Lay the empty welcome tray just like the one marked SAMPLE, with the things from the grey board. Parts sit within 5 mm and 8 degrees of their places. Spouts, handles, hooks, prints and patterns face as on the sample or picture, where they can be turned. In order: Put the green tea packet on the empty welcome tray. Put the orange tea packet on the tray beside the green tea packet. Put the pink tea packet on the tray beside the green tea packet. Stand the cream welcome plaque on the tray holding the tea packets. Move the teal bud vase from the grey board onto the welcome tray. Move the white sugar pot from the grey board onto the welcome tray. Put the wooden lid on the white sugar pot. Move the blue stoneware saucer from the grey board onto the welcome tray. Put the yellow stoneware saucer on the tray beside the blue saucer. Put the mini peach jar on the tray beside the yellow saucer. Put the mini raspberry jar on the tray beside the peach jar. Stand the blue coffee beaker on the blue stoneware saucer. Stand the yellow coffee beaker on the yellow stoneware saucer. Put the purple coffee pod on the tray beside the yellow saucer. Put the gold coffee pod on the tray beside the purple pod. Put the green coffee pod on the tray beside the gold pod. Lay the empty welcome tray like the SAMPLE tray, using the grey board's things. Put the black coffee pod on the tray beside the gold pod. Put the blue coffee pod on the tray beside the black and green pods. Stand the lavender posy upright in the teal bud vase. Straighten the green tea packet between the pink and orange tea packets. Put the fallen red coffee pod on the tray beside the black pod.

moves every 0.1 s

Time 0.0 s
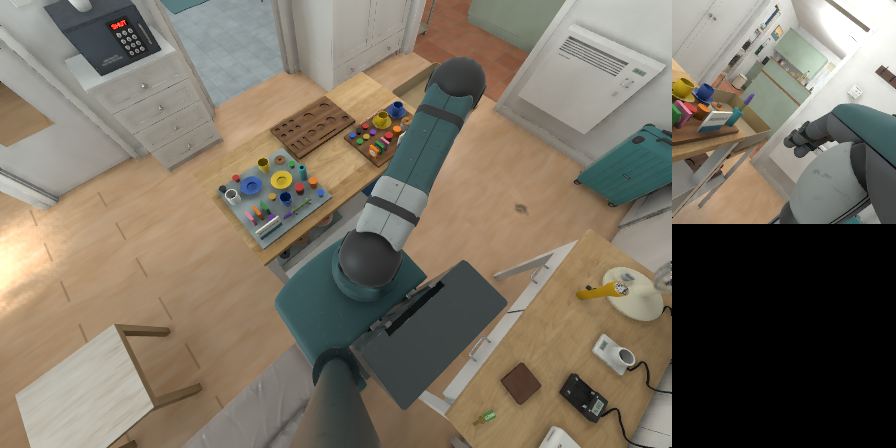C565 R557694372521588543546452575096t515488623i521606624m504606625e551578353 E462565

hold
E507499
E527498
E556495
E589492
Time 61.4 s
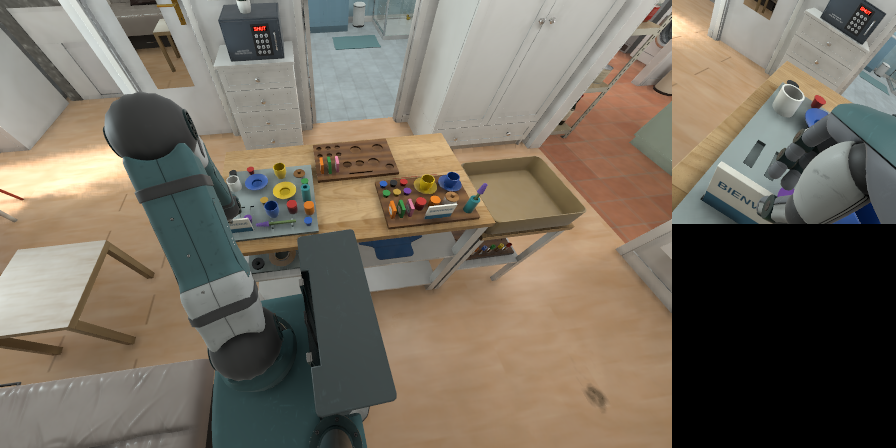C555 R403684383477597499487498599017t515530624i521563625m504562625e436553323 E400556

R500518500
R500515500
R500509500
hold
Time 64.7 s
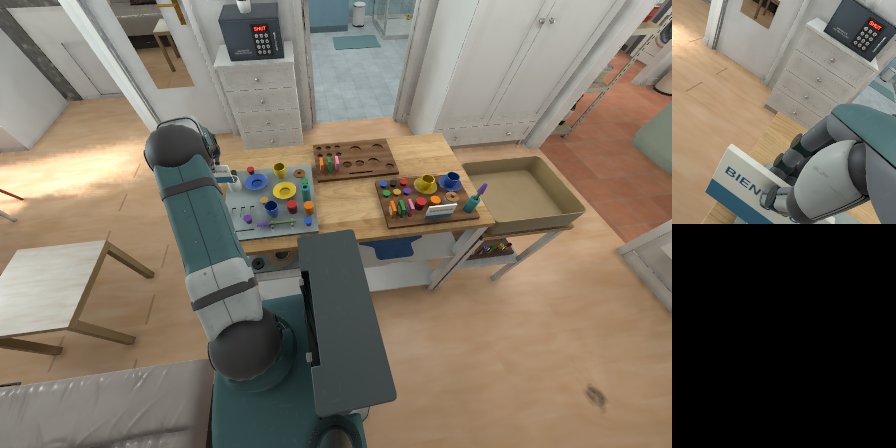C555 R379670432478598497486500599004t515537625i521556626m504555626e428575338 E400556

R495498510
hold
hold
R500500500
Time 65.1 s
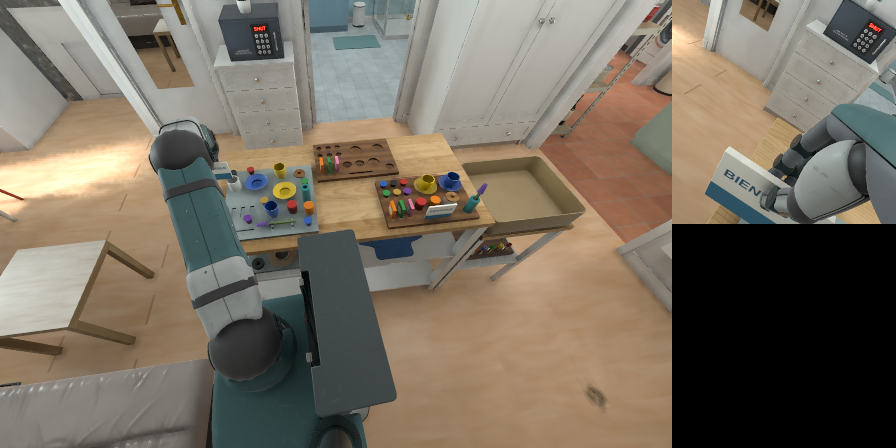C555 R377670436478597498486499599004t515537625i521555626m504555626e428577339 E400556

hold
hold
B496500500
B490500500
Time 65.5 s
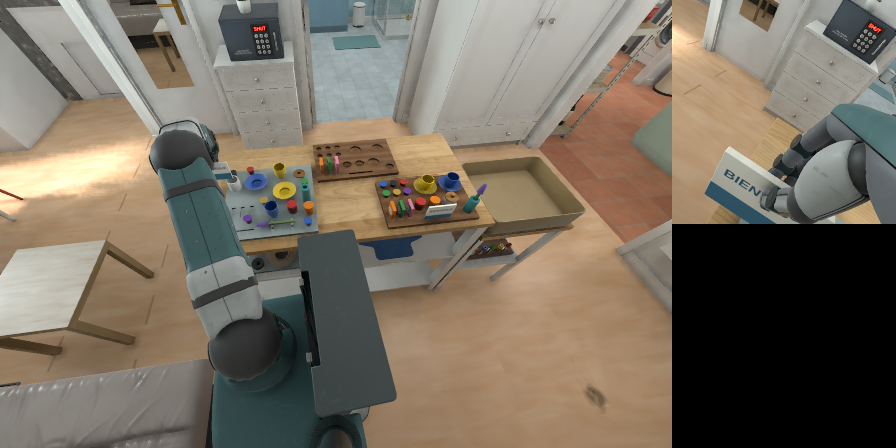C555 R377670437478597498486499599004t515537625i521555626m504555626e428577339 E400556

B481500500
B473500500
B465500500
B459500500
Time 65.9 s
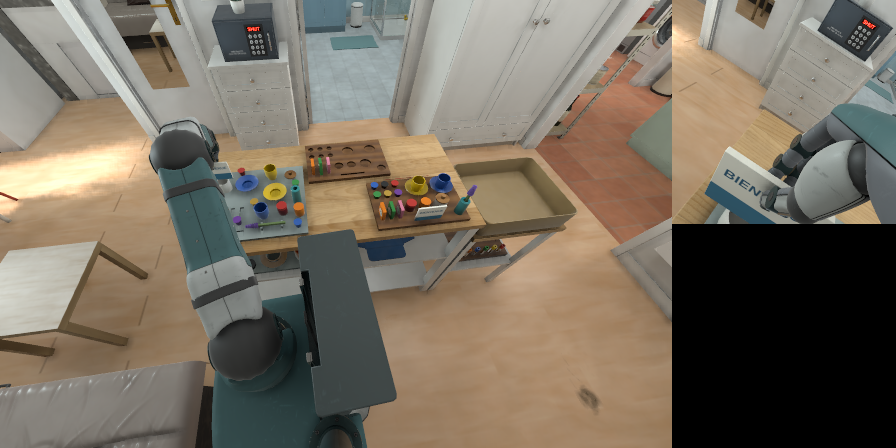C555 R377670436478597498486499599004t515537625i521555626m504555626e426577338 E400556

B452500500
B446500500
B440500500
B436500500
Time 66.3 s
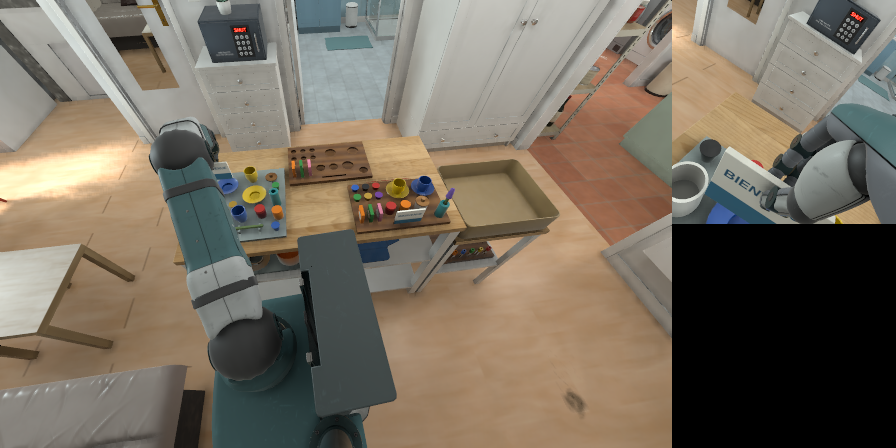C555 R377670436478597498486499599004t515537625i521555626m504555626e425577338 E400556

Rt501505498i500498499m501497498 B432500500
B429500500
B426500500
B424500500
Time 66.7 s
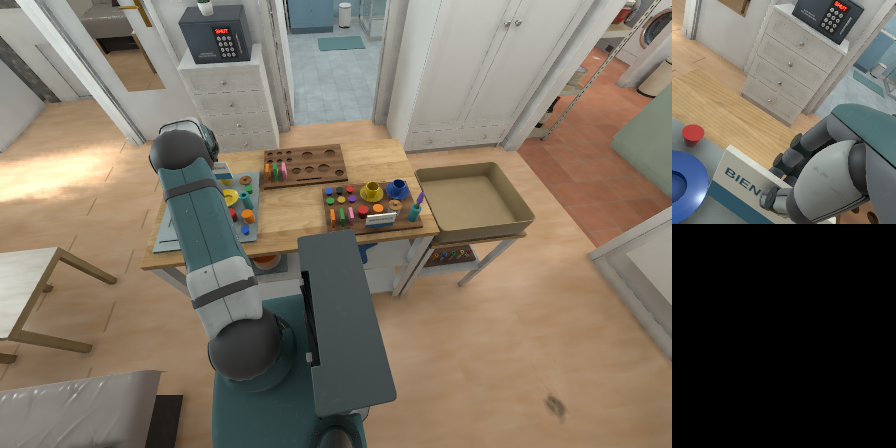C555 R377670436478597498486499599004t515537624i521556625m505555625e428577339 E400556

B423500500
B424500500
B425500500
B426500501
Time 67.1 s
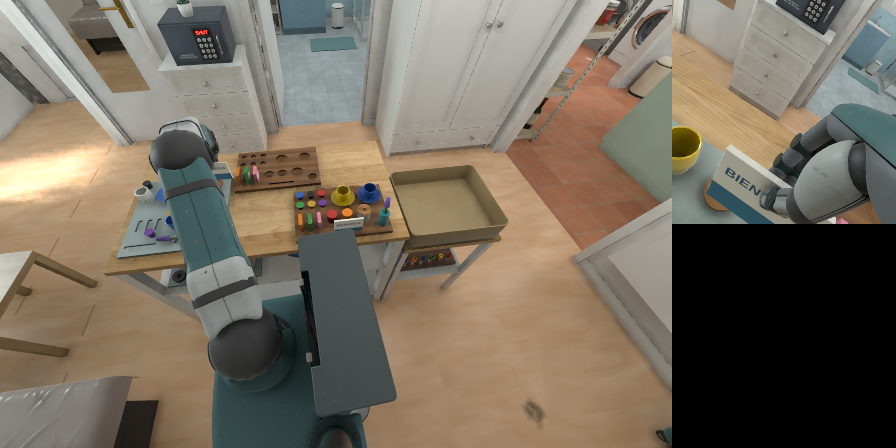C555 R376670436478597498486499599004t515537624i521556625m505555625e424577338 E400556

B429500501
B432500500
R500500500500500500500 B437500500
B441500500
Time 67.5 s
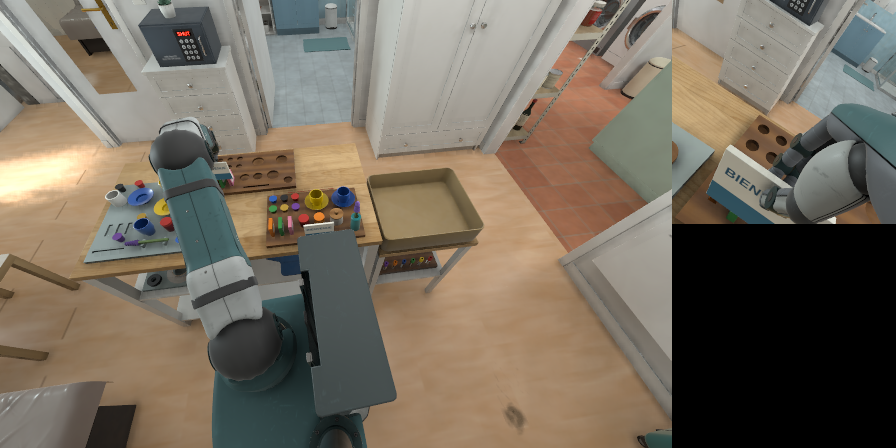C555 R376670436477597498486499599004t515537624i521556625m505555625e425577338 E400556

B447500500
B453500500
B460500500
B467500500
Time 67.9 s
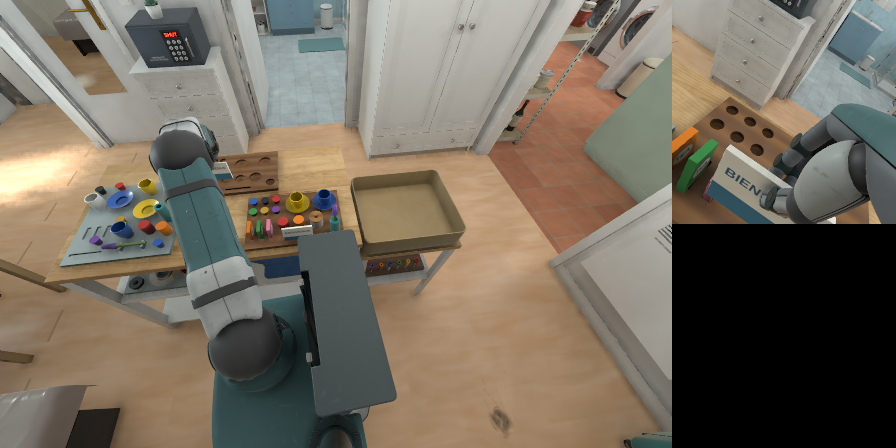C555 R376670436477597498486499599004t515537624i521556625m505555625e426577338 E400556

B475500500
B482500500
B490500500
hold
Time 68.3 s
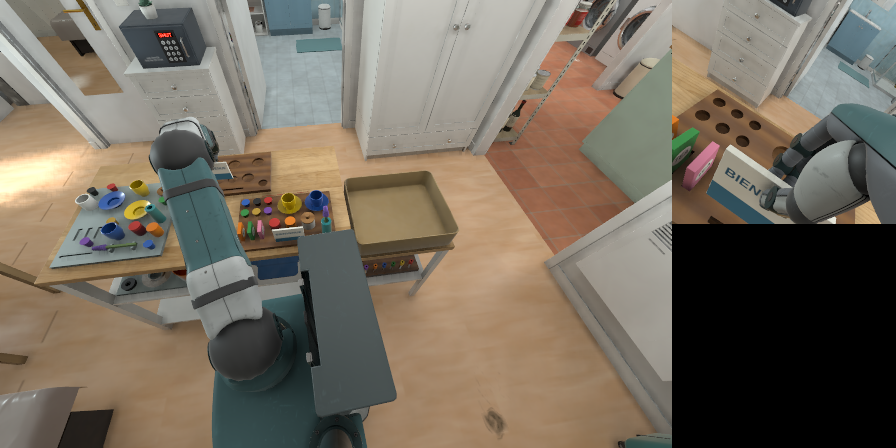C555 R376670436477597498486499599004t515537624i521556625m505555625e427577339 E400556

hold
hold
hold
hold
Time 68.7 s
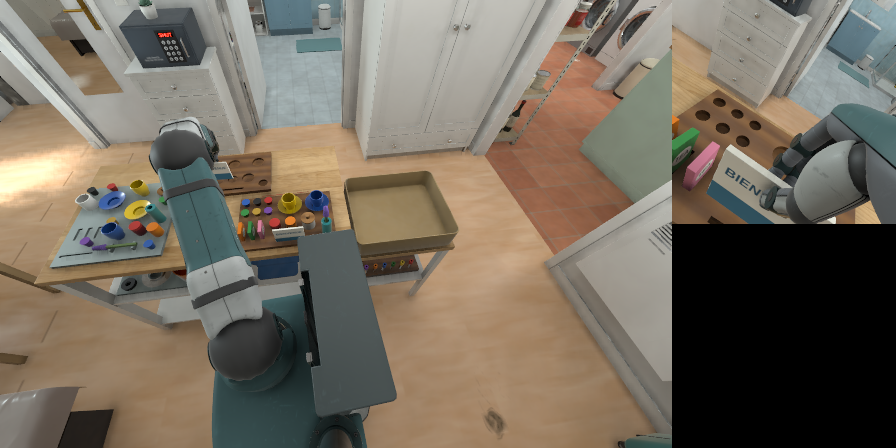C555 R376670436477597498486499599004t515537624i521556625m505555625e428577339 E400556

R500493500i499497499m500499500
R500488500
R503488500
R506497500501500499500
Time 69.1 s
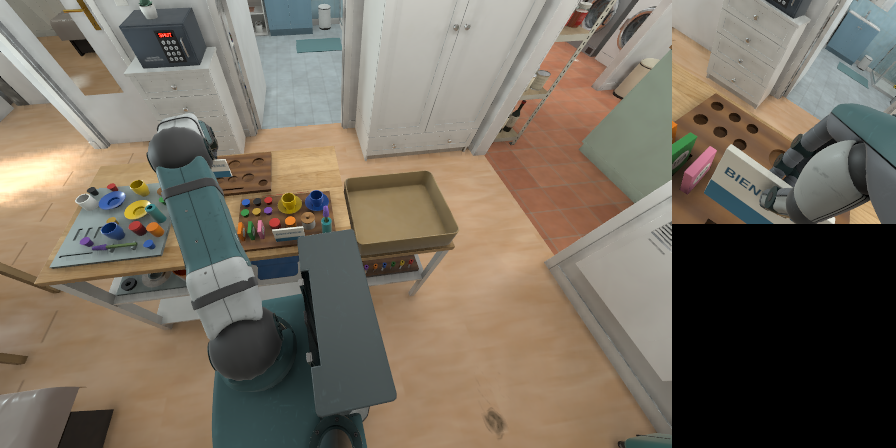C555 R377666437478597498486499599004t515537624i521556625m505555626e428575338 E400556

R508511501
R509525502501500499500
R508537501501500499500
R505540501
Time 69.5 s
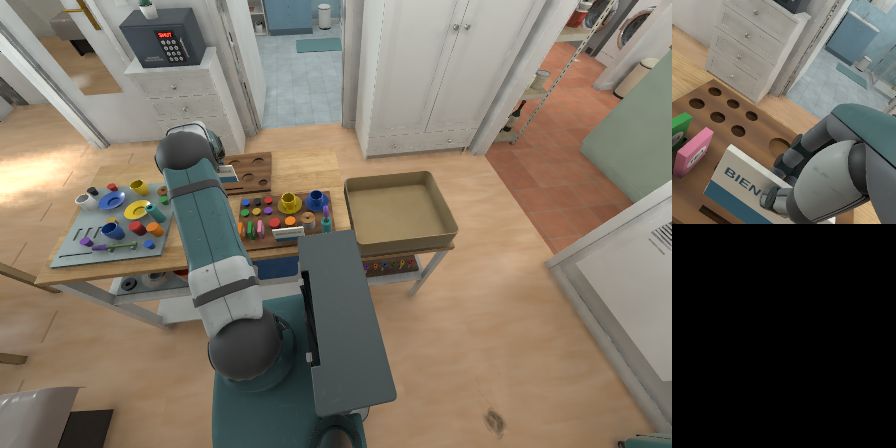C555 R380677437479598499486498599004t515537624i521556625m505555626e429579340 E400556

R503533500
R501522500
R501510500
R500503500
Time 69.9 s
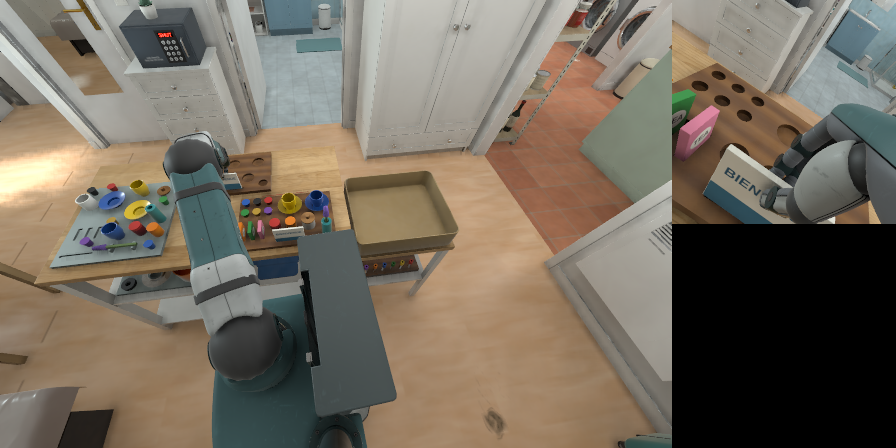C555 R381685437479598500486498599004t515537624i521556625m505555626e428585342 E400556

hold
R500500500
hold
R500500500502499500500m500497498
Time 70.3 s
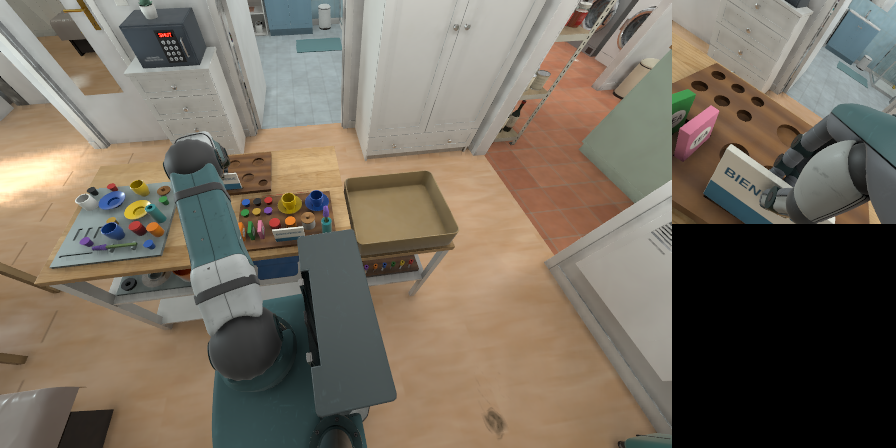C555 R381685437479598500486497599004t515537624i521556625m505555626e428585343 E400556

R500499499503498499500
R500499499503497499500
R500499499502498499500
hold
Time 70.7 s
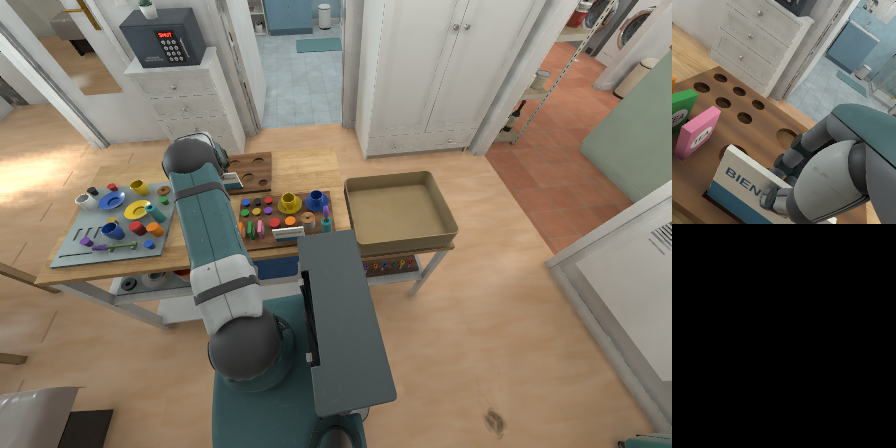C555 R381685437480598503483494598003t515537624i521556625m504555625e428584342 E400556

R500499500501499500500
hold
R500499500500500500500t499505499m500499500
hold
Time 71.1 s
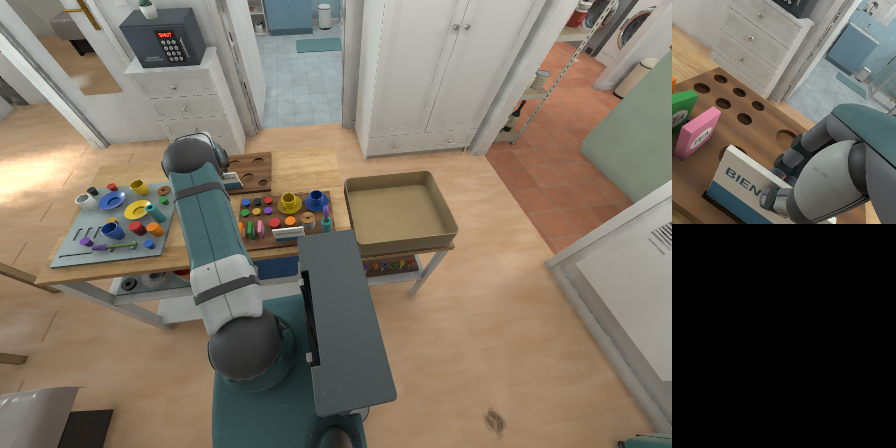C555 R381685437480598503483493598004t515537625i521556625m504555625e428584342 E400556

hold
R498499499500499499500
R496499499500497498500
hold
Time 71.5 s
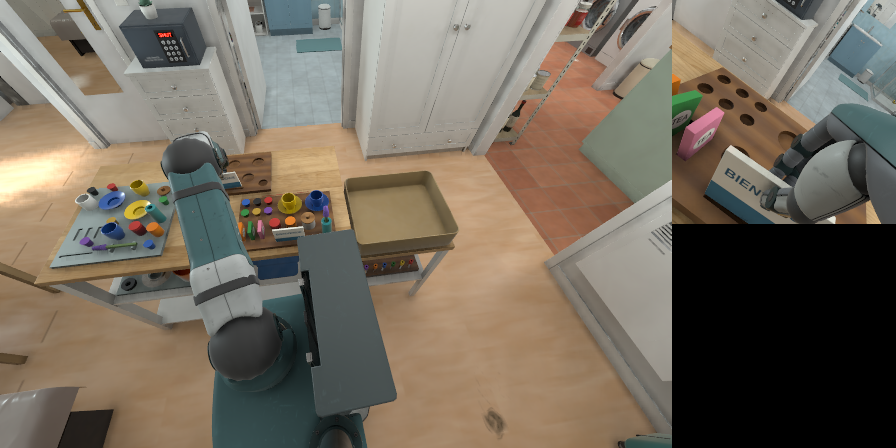C555 R380684437482598503480494598004t515537625i521556625m504555626e428584342 E400556

hold
hold
R501500500499501501500
R502501500499502501500
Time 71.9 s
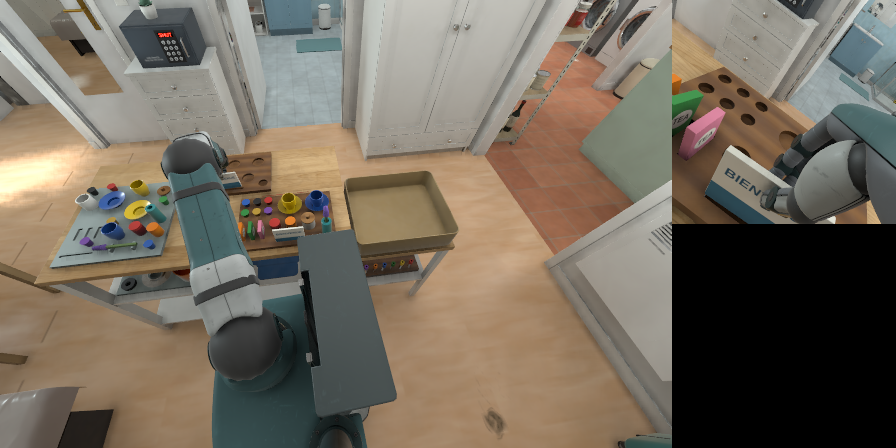C555 R380685437481598502481494598004t515537625i521556625m504555626e428584342 E400556

R503502501498503501500
R503502501498503501500
hold
hold
